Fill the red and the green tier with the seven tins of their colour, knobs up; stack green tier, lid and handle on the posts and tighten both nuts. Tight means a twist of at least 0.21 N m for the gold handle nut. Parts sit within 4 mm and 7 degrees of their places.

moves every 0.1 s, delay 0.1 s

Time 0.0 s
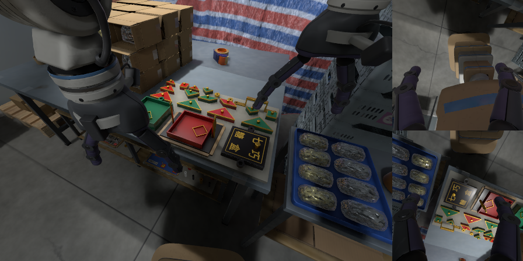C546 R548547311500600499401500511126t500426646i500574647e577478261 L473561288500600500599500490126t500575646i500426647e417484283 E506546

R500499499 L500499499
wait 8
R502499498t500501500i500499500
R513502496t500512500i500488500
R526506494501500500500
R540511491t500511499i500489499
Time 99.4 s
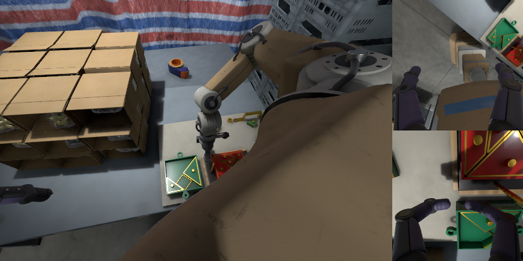C556 R513663331500600500504500400022t500481630i500519630e548557355 L434558249500600500567500574126t500575646i500426647e402487204 E452556

R561498523500540500500
R565499521501542500500
R566499522501543500500
R566499521500540500500
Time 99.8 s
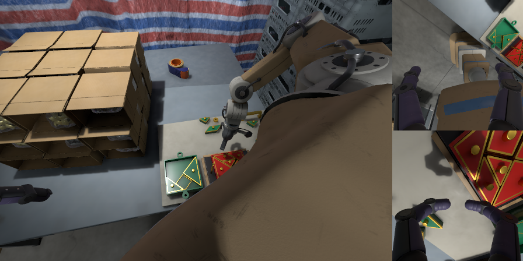C556 R538663342500600500447500415022t500481630i500519630e574550351 L434558249500600500567500574126t500575646i500426647e402487204 E452556

R565498521500536500500
R567498522500524500500
R565499521
R563500520
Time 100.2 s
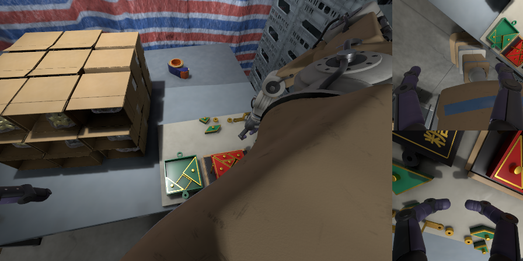C556 R566663351500600500413500451022t500481630i500519630e591543342 L433558249500600500567500574126t500575646i500426647e402487204 E452556

R560501519
R542507514
R523514507
R509512502
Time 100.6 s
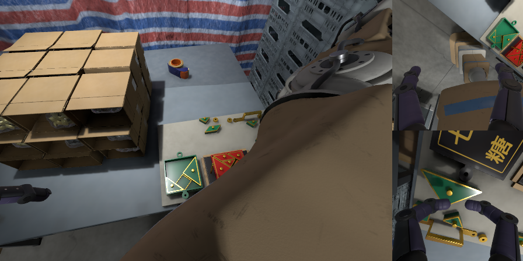C556 R589665359500600500413499451022t500481630i500519630e594542339 L433558249500600500567500574126t500575646i500426647e401487204 E452556

hold
hold
hold
R500504499
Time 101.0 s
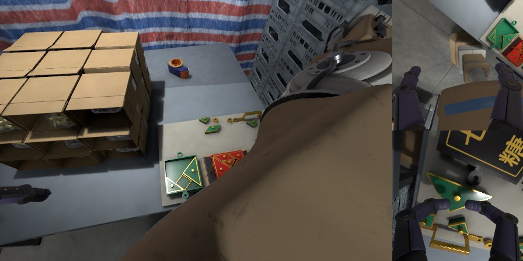C556 R592668360500600500413500451022t500481630i500519630e592544340 L433558249500600500567500574126t500575646i500426647e402487204 E452556

R500510499
R500512499
R500510499t500505500i500495500
R500506499
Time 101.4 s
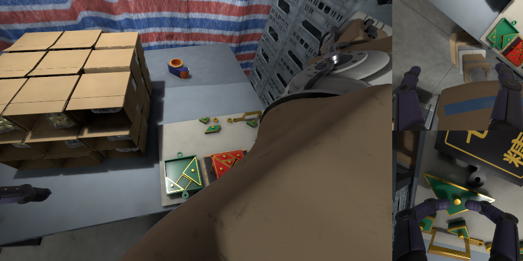C556 R592672360500600500413500451022t500481630i500519630e589547342 L433558249500600500567500574126t500575646i500426647e402487204 E452556

R500501498
Rt500503500i500495500
Ri500495500
Rt500503500
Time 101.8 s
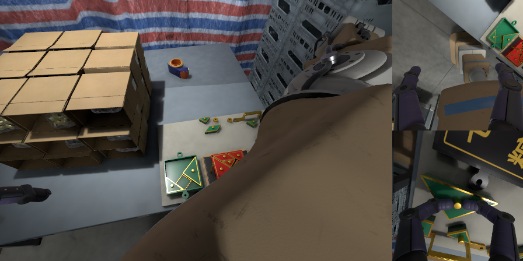C556 R592674360500600500413500451012t500486630i500514630e588549343 L433558249500600500567500574126t500575646i500426647e402487204 E452556

Rt500500499i500499499
Rt500502498i500495497
Rt500504496i500492494
Rt500505497i500491495
R500496499t500506497i500491495
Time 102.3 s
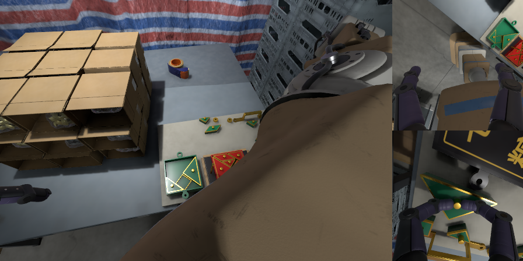C556 R592674360500600500413500451009t500486629i500512630e588549343 L433558249500600500567500574126t500575646i500426647e402487204 E452556

R500482499i500491496
R499467498501499500500
R494462496500490500500
R486467493500479500500
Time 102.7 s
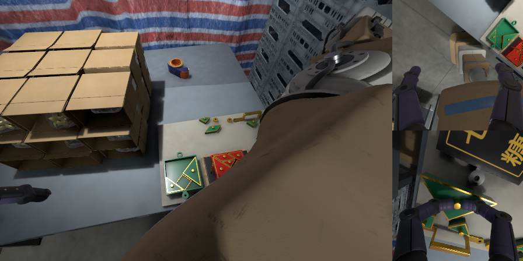C556 R592667360500600501413500451008t500487629i500511630e593543340 L433558249500600500567500574126t500575646i500426647e402487204 E452556

R473477488500470500500
R459487483500464500500
R448494479499457499500
R440497476499452499500
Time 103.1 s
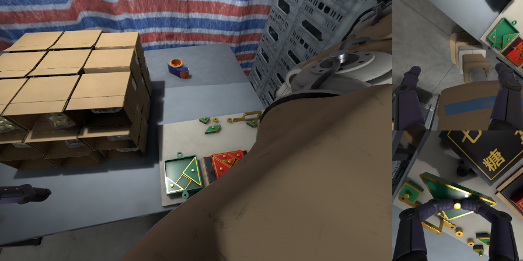C556 R581657356500600501439501421008t500487629i500511630e597537336 L433558249500600500567500574126t500575646i500426647e402487204 E452556

R437498474500450500500
R438499474500450501500
R437499473500450500500
R438498474500450500500
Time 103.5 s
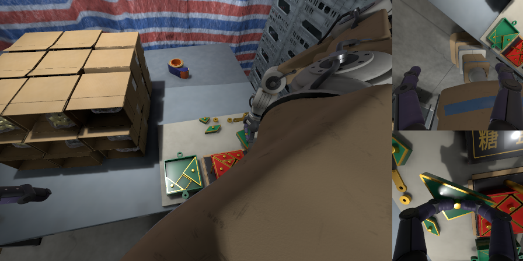C556 R555657346500600501507501400008t500487629i500511630e590543342 L433558249500600500567500574126t500575646i500426647e402487204 E452556

R437498474500450500500
R437498475500450500500
R438498475500451500500
R438498474500451500500
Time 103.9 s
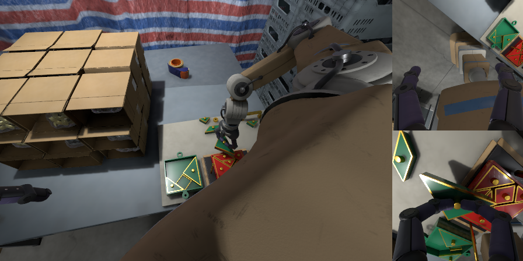C556 R529657336499600500572500431008t500487629i500511630e570554351 L433558249500600500567500574126t500575646i500426647e402487204 E452556

R438499474500450499500
R438499474501450499500e424511498
R438498474501451500500e426506491
R442500475500454500500e435504486
